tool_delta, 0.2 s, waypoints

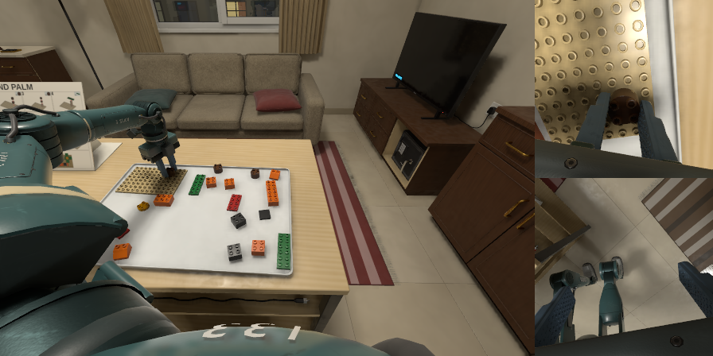R 425 221 84, 0 100 0, 86 0 -51, 110. L -338 465 578, 0 100 0, 46 0 89, 30. Base. Head 31 41. Camera 494, 0 65 76, 100 0 0

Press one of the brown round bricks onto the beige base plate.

R502498500500500500500 L500500511501500500471 B500500500 E499500
